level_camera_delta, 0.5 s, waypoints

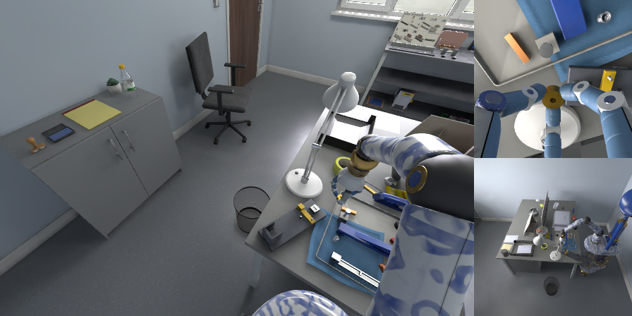R 388 642 421, 2 100 -1, -100 2 -5, 17, tips 0 -17 146, 15 8 145, -14 8 145. Base. Head 31 46. Camera 764, 0 72 70, 100 0 0

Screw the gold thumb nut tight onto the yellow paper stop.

R432504468498425501485t500516492i481488488m519489489 B500500500
